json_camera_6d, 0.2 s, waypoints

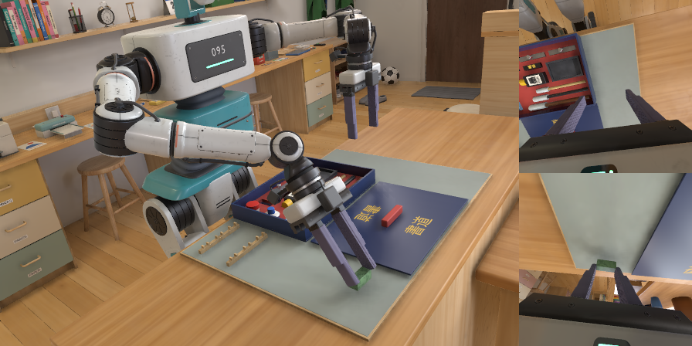R 181 177 786, 52 85 -7, 70 -38 60, 44. L 286 -124 1194, 15 91 39, 69 -38 62, 96. Base. Camera 554, -14 -90 -41
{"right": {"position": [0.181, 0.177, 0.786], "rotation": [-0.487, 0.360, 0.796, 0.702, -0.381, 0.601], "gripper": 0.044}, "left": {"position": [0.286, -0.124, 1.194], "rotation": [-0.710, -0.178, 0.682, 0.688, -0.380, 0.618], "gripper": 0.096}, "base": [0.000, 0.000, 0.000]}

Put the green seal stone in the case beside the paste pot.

{"right": {"position": [0.163, 0.158, 0.815], "rotation": [-0.394, 0.311, 0.865, 0.802, -0.344, 0.489], "gripper": 0.034}, "left": {"position": [0.287, -0.098, 1.152], "rotation": [-0.712, -0.151, 0.686, 0.682, -0.386, 0.622], "gripper": 0.096}, "base": [0.000, 0.000, 0.000]}
